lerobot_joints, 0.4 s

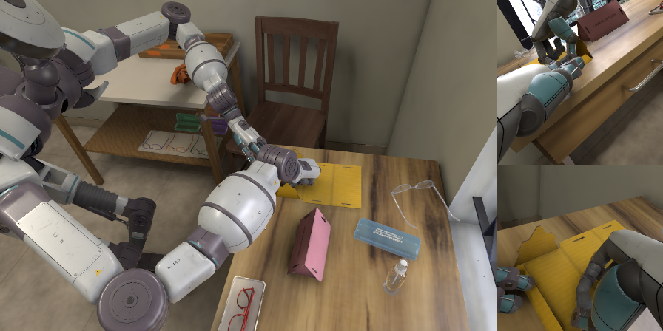R joints 104 35 -77 97 64 -59 42, 791 14 748, -18 20 -96, 90 42 -9, 0, tips 24 48 131, 29 63 133, 9 56 79. L joints 115 66 -104 126 44 -28 51, 628 131 726, 5 -28 -96, -81 55 -20, 34, tips 73 -128 91, 37 -177 119, 7 -189 127. Torso joints 292. Base. Camera 766 -667 1548, -12 69 -71, 99 8 -10
{"right_j1.pos": 104.5, "right_j2.pos": 35.2, "right_j3.pos": -77.2, "right_j4.pos": 96.8, "right_j5.pos": 64.3, "right_j6.pos": -58.7, "right_j7.pos": 42.1, "right_grip.pos": 0, "right_thumb_x.pos": 24.3, "right_thumb_y.pos": 48.5, "right_thumb_z.pos": 131.3, "right_index_x.pos": 28.8, "right_index_y.pos": 63.4, "right_index_z.pos": 133.0, "right_middle_x.pos": 8.8, "right_middle_y.pos": 55.8, "right_middle_z.pos": 78.7, "left_j1.pos": 114.6, "left_j2.pos": 65.8, "left_j3.pos": -104.0, "left_j4.pos": 125.8, "left_j5.pos": 44.0, "left_j6.pos": -27.6, "left_j7.pos": 51.4, "left_grip.pos": 29, "left_thumb_x.pos": 72.7, "left_thumb_y.pos": -128.2, "left_thumb_z.pos": 91.4, "left_index_x.pos": 37.3, "left_index_y.pos": -177.5, "left_index_z.pos": 119.4, "left_middle_x.pos": 7.3, "left_middle_y.pos": -188.6, "left_middle_z.pos": 127.0, "t1.pos": 291.8, "forward.pos": 0.0, "left.pos": 0.0, "turn_left.pos": 0.0}

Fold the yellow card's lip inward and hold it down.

{"right_j1.pos": 103.8, "right_j2.pos": 34.9, "right_j3.pos": -77.7, "right_j4.pos": 96.1, "right_j5.pos": 64.3, "right_j6.pos": -58.5, "right_j7.pos": 42.0, "right_grip.pos": 0, "right_thumb_x.pos": 24.9, "right_thumb_y.pos": 53.6, "right_thumb_z.pos": 131.0, "right_index_x.pos": 29.4, "right_index_y.pos": 60.0, "right_index_z.pos": 132.3, "right_middle_x.pos": 8.8, "right_middle_y.pos": 55.8, "right_middle_z.pos": 79.4, "left_j1.pos": 113.4, "left_j2.pos": 64.9, "left_j3.pos": -103.8, "left_j4.pos": 124.2, "left_j5.pos": 43.3, "left_j6.pos": -27.0, "left_j7.pos": 51.5, "left_grip.pos": 29, "left_thumb_x.pos": 72.3, "left_thumb_y.pos": -128.5, "left_thumb_z.pos": 91.3, "left_index_x.pos": 37.3, "left_index_y.pos": -176.7, "left_index_z.pos": 119.4, "left_middle_x.pos": 6.2, "left_middle_y.pos": -190.2, "left_middle_z.pos": 124.5, "t1.pos": 291.3, "forward.pos": 0.0, "left.pos": 0.0, "turn_left.pos": 0.0}
